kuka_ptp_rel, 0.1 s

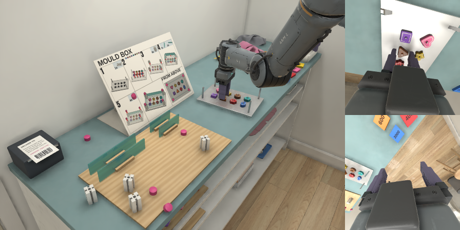R joints 36 -4 -7 66 3 -102 5, 619 -169 197, 0 0 -100, 0 -100 0, 94. L joints 25 1 -1 58 -18 -84 64, 560 223 39, -2 -2 -100, 72 -69 0, 34. Torso joints 652. Base. Camera -431 673 655, 81 -18 -57, -21 -98 1

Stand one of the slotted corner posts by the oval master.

L: PTP_REL {A1 -0.21, A2 -0.57, A3 0.12, A4 0.37, A5 3.89, A6 -0.29, A7 -3.72}
